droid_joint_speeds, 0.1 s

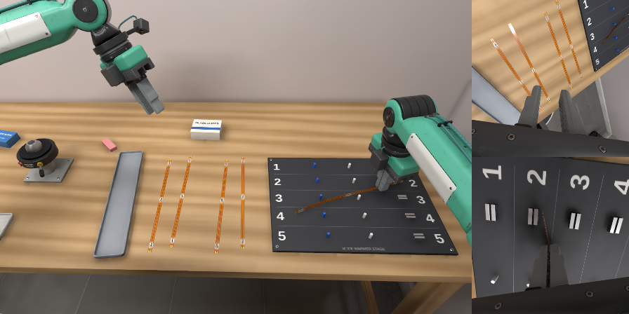R joints 84 66 -84 79 84 -89 -99, 625 -553 25, 2 -5 -100, -92 -38 0, 1. L joints 102 21 -85 82 119 -81 34, 605 -32 219, -14 -44 -89, -44 -78 45, 24. Torso joints 502. Camera 86 -294 610, 70 12 -70, 15 -99 -2

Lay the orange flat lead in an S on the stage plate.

[-0.04, 0.14, 0.03, 0.16, -0.01, -0.03, 0.60, 1.00, 0.00, 0.00, 0.00, 0.00, 0.00, 0.00, 0.00, 0.78, 0.000]
